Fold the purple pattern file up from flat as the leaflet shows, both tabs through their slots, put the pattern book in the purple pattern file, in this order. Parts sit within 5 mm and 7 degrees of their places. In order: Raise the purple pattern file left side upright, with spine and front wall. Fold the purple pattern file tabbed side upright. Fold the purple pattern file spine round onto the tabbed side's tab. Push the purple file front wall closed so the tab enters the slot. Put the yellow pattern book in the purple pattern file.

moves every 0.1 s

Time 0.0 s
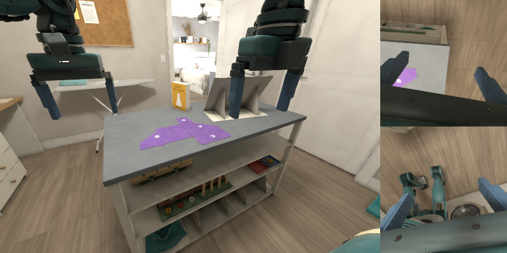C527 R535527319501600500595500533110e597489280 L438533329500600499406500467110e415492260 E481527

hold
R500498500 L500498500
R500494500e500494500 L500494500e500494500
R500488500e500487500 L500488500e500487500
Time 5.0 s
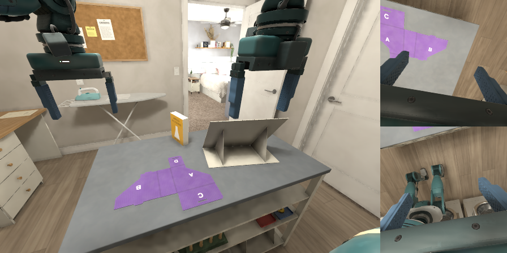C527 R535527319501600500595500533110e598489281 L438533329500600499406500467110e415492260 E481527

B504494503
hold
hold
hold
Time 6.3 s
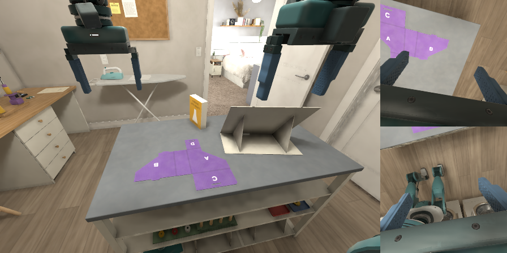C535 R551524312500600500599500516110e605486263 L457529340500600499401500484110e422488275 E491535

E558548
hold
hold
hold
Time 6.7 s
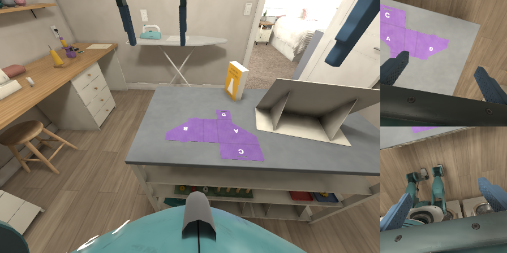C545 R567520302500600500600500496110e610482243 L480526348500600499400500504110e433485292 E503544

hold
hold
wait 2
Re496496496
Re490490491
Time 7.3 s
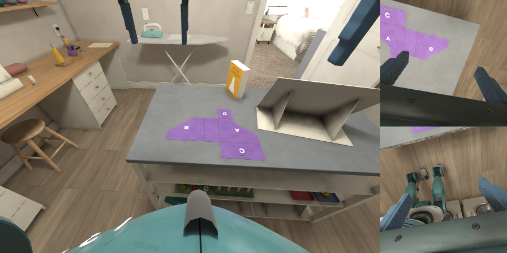C545 R567520302500600499600500495110e609481242 L480526348500600499400500504110e433485292 E503545

Re487487488
Re485486488
R501502499e487489489 L500501500500499500460
R506512496e503502492 L499504502501491499460
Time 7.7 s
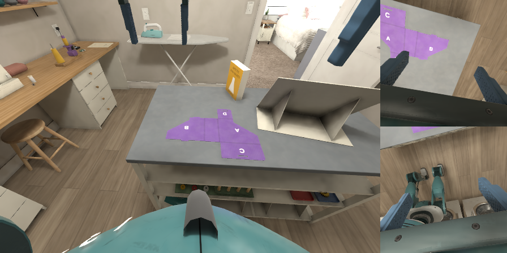C545 R567521302500600500600500495110e604476237 L480526348500600499400500504110e433485292 E503545

R513524492500499500500e517513492 L497506504502481497460
R519534488501498500500 L496509506502473495460
R523540485 L495512508502467494460
R524543484501499500500 L494513509502463493461
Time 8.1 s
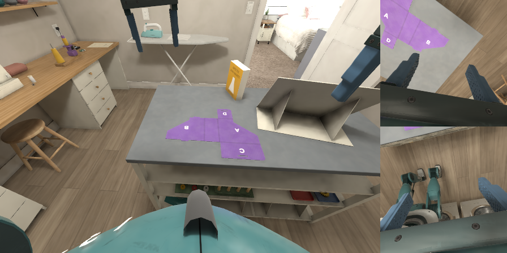C545 R575535297500600500600500497110e614485232 L478530351505600503406506465074e429484291 E503545

R525544484500498500500 L495513509501463492500e483503498
R525545483500498500500 L494513508500463491500e482506500
R525544484e526545484 L494513509500463491500e482507500
R522539486501499499500e521544485 L495511508499467492500
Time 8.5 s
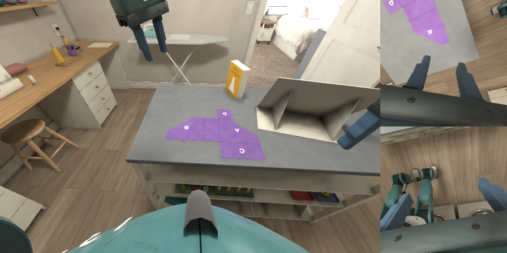C545 R586555289499600501600501499110e627503225 L476536355514599510442516420044e422487290 E503545

R519534487501498499500e515540486 L496509506499472492500e488504499
R518533488e509531483 L496509506499473492500e486507501
R519534488500499499500 L495510507498472492500
R520535487500498499500 L495510507497471491500
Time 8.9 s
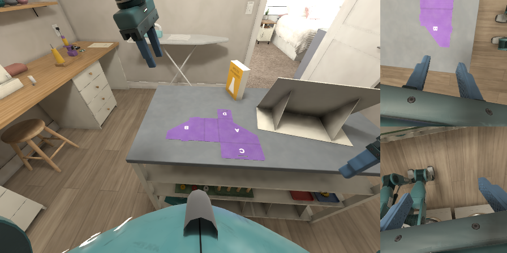C545 R594570284500600502600500502110e631516217 L474540358520597515483519403044e416489290 E503545

R520540487 L495511507497469489500e486508500
R519545490500499500500 L494511508496466488500e484511500
R512548500500498500500 L494513509494465487500e484512501
R501547512501498500500 L494513509494465486500e486509500
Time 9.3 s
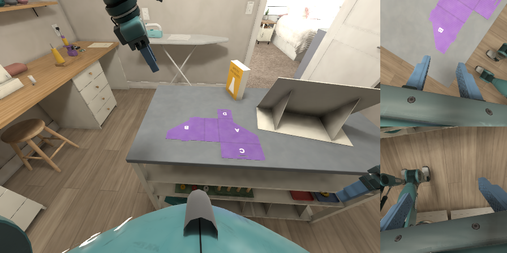C545 R602590281500600502600500505110e629513213 L471546361527594521535511407044e410493290 E503545

R488539525 L494513510493465485500e486511499
R477527535501499500500 L494513509492465485500e487511499
R470517540501498500500 L494512509492466485500e487511500
R467512541 L494512508491466484500e487511500
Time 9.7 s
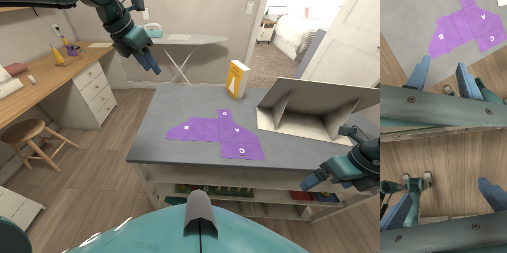C545 R593603295499600503600501508110e635537232 L469551365534590528578489438044e404497290 E503545

R467510542500499500500 L494512508490467483500e489510499
R467509542501498500500 L494512509490468483500e488513499
R466509542501498500500 L494511508491473485500e490511500
R465509542501498500500 L496508505493479488500e494506499
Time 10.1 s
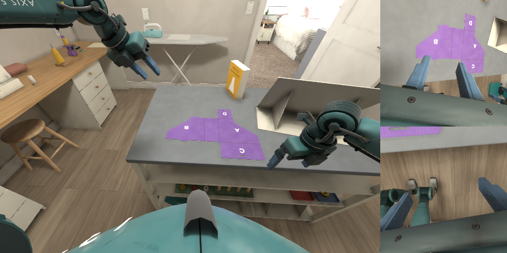C545 R578607313499600504599500510110e627565255 L466557369541585534591462483044e399502289 E503545

R465509542501498500500 L498505503496487493500
R466509541501498500500e469513544 L499502501498495497500
R466508541501498500500e471501541
R466509542501498500500e468500539
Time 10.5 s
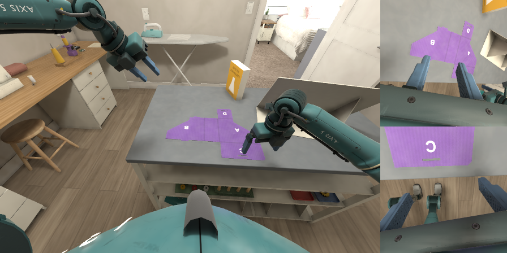C545 R563611332500600504599500513110e613572275 L465558369543583536590456496044e398503289 E503545

R466509543501498501500
R466509542502498501500
R466509542502498500500
R466510542501498500500
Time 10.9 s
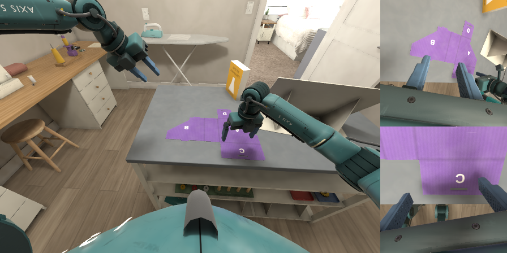C545 R547615350500600505599500516110e595572291 L465558369542583536590456496044e398503289 E503545

R467510542501498501500
R468509541502498501500
R472508535502498501500
R477507529
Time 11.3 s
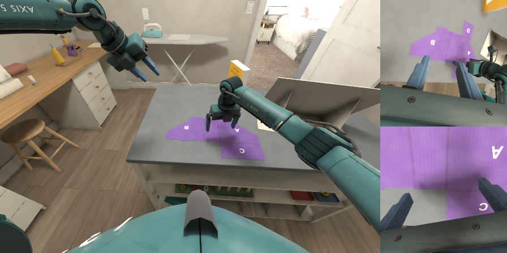C545 R535619366499600506598500519110e575568301 L465558369542583536590456496044e398503289 E503545

R486504519
R495502508
hold
hold
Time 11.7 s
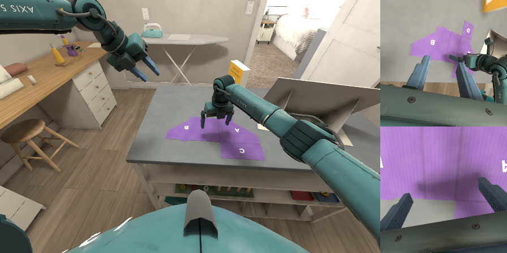C545 R530620372499600506598500519110e568566304 L465558369543583535590456496044e398503289 E503545

hold
hold
R500510498499500500500
R501521497
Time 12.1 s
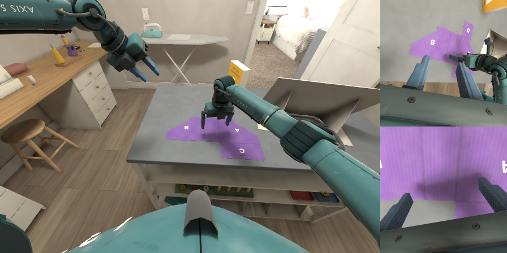C545 R530622372499600506598500519110e568566304 L465558369543583535590456496044e398503289 E503545

R501528496498500499500
R501530495498500499500
R501525497
R499517498
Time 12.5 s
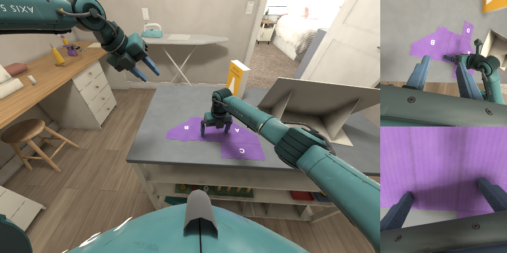C545 R530634370500600504598500519110e565570302 L465558369543583535590456496044e398503289 E503545

R494509495
R487508490499501501500e497510496
R482508486498508501500
R480508484498516501500
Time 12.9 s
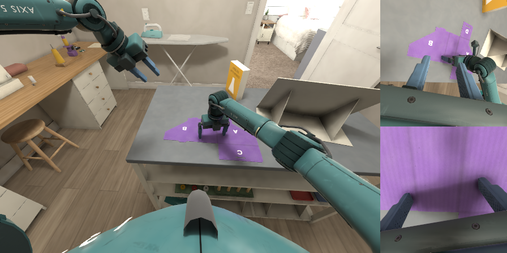C545 R527634369500600504599499517110e564572302 L465558369543583536590456496044e398503289 E503545

R481508485498520501500
R482508485498523501500
R484508486498524502500
R485508488498524502500
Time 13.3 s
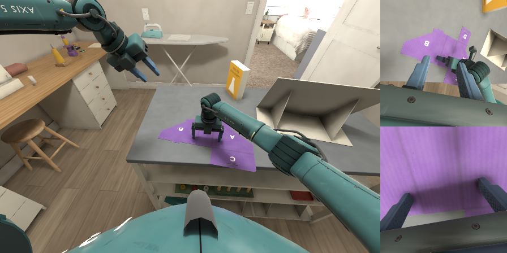C545 R519634363502600503598499483110e563575301 L465558369543583536590456496044e398503290 E503545

R485509487498523502500
R485508488498524502500
R485509488498524502500e493512493
R486509488499524502500e493513493
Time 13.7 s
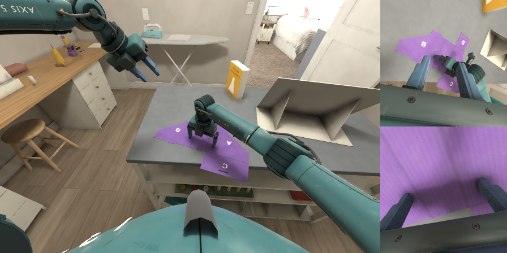C545 R514634359502600501587499451110e559577299 L465558369543583536590456496044e398503289 E503545

R486508488499524502500e494512493
R485509488499525502500
R485509489499525502500
R485509488499524502500
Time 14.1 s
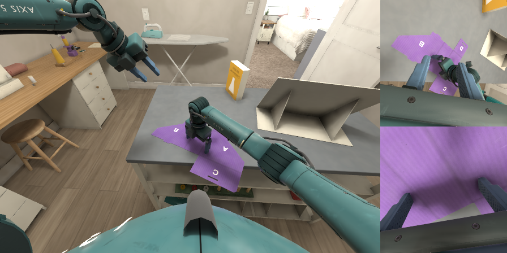C545 R508634354501600500565499424110e556580298 L465558369543583536590456496044e398503290 E503545

R485508487500523502500
R484508487500521501500
R486509489500517501500
R488508490500513501500
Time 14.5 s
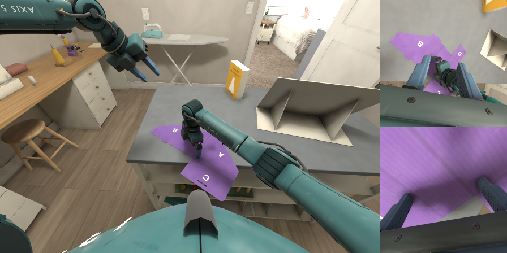C545 R502634350501600500542500409110e553582296 L465558369543583536590456496044e398503290 E503545

R492508493
R496508496500503501500
hold
R499508498
R499506498
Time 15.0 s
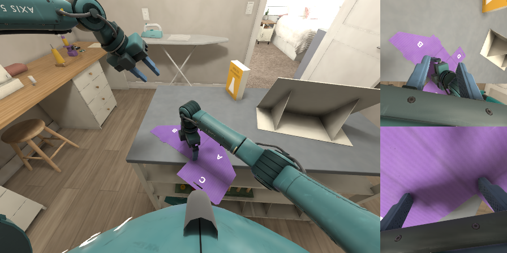C545 R500634349501600500535500406110e552583296 L465558369543583536590456496044e398503289 E503545

R499497498
R501485499500500501500
R512473507501496501500
R525471514501491501500
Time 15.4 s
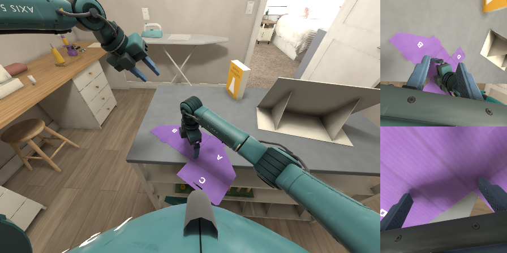C545 R502628349500600500537500407110e555581297 L465558369543583535590456496044e399503289 E503545

R536481519500486500500
R542492522500483500500
R546496524500482500500
R546496524500482500500
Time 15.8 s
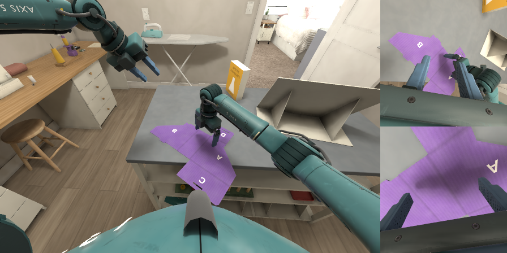C545 R520623358500600500558500419110e566575300 L465558369543583535590456496044e398503289 E503545

R544496523500483500500
R541497522500484500500
R534498518501487500500e508493502
R525498513501490500500e505495502
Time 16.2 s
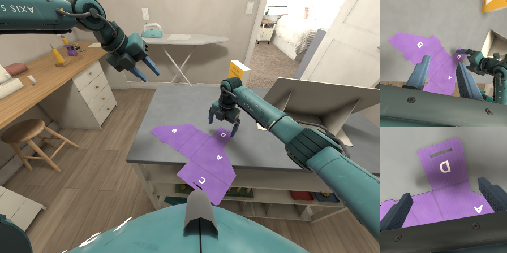C545 R538621368499600500576500435110e572570301 L465558369543583535590456496044e398503289 E503545

R513499506500495499500
R505499503
hold
hold
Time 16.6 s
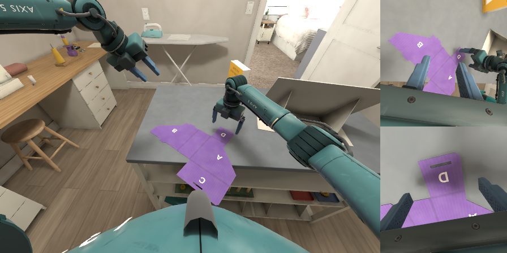C545 R541620370500600500579500438110e573568302 L465558369543583535590456496044e398503289 E503545

hold
hold
R499508499
R499515499
R500521499
